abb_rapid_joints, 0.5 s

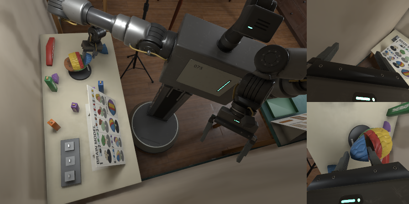R joints -7 92 -126 113 62 -25 -153, -35 -623 957, 20 -25 -95, 62 -71 33, 54. L joints 156 5 -99 135 -70 10 13, 413 59 1430, 71 0 -71, -31 -90 -32, 110. Torso joints 918. Base. Camera 588 -237 1955, -43 8 -90, -27 94 21
T_ROB_R: MoveAbsJ [-7.2,91.7,-126.0,113.1,62.2,-25.2,-152.7], vmax, fine, tool0;
T_ROB_R: g_MoveTo 53.8;
T_ROB_L: MoveAbsJ [156.1,5.2,-98.8,134.8,-70.5,10.1,13.3], vmax, fine, tool0;
T_ROB_L: g_MoveTo 110.0;
Set_torso [918.4];
Set_base [0.0,0.0,0.0];

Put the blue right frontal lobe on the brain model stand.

T_ROB_R: MoveAbsJ [-6.7,91.8,-125.1,112.4,60.1,-25.2,-152.0], vmax, fine, tool0;
T_ROB_R: g_MoveTo 51.1;
Set_base [0.2,0.0,0.0];
